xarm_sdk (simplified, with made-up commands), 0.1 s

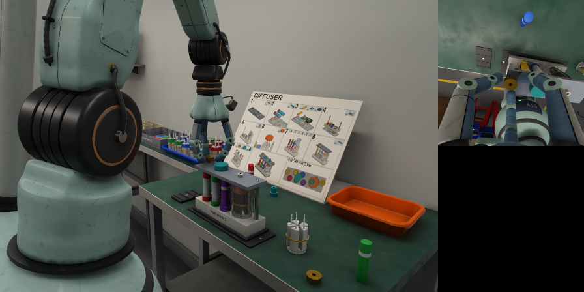R 296 136 144, 0 0 -100, -36 -93 0, 34, tips 0 -25 146, 22 13 146, -21 13 147. Base. Camera -169 -441 360, 63 73 -25, 76 -65 0
arm.set_servo_cartesian([296.3, 135.6, 144.0, -179.9, 0.1, -21.1])
arm.set_gripper_position(201)
arm.move_thumb(0.0, -24.6, 146.3)
arm.move_index(21.6, 12.8, 146.3)
arm.move_middle(-21.2, 12.6, 146.5)
base.move(0.0, 0.0, 0.0)

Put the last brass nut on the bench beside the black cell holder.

arm.set_servo_cartesian([296.1, 135.8, 144.1, -179.9, 0.1, -37.6])
arm.set_gripper_position(204)
arm.move_thumb(0.0, -24.7, 146.2)
arm.move_index(20.9, 12.6, 145.7)
arm.move_middle(-21.1, 12.6, 146.6)
